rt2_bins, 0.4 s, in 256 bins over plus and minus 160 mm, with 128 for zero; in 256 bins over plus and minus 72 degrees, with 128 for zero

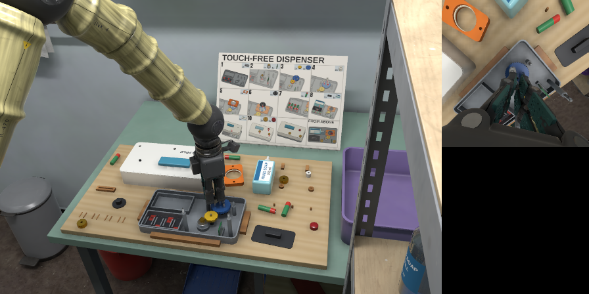R 574 -605 97, 0 0 -100, -94 -34 0, 8. Base. Camera -252 -736 866, 80 10 -59, 6 -99 -8

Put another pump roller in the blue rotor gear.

0 128 128 125 128 128 128 255 128 128 128
